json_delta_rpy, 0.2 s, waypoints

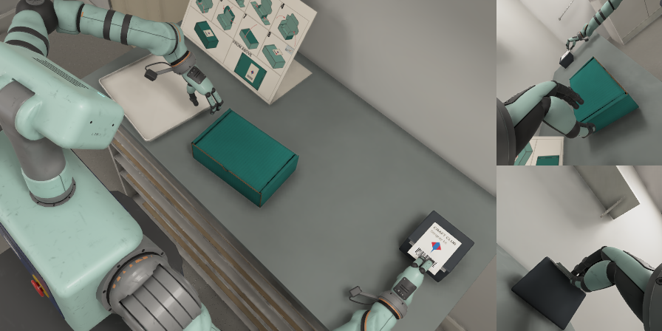R 573 -487 77, 88 -1 -47, 47 -1 88, 0, tips 13 36 104, 18 46 105, 3 48 105. L 476 158 137, 3 -8 -100, -28 95 -9, 40, tips 13 -13 104, 18 -65 105, 3 -66 105. Base. Camera -15 -462 1110, 39 36 -85, 72 -69 4

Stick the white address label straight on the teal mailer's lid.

{"right": {"position": {"x": 0.0, "y": 0.0, "z": -1.5}, "rotation": {"roll": 0.0, "pitch": 0.2, "yaw": 0.0}, "thumb": {"thumb_x": 5.9, "thumb_y": 34.9, "thumb_z": -25.3}, "index": {"index_x": -3.1, "index_y": -28.8, "index_z": -17.0}, "middle": {"middle_x": 0.8, "middle_y": -14.4, "middle_z": -7.8}}, "left": {"position": {"x": 0.3, "y": -0.2, "z": -0.2}, "thumb": {"thumb_x": 0.0, "thumb_y": -0.5, "thumb_z": 0.1}, "index": {"index_x": 0.0, "index_y": -0.2, "index_z": 0.0}, "middle": {"middle_x": 0.0, "middle_y": 0.1, "middle_z": 0.0}}}
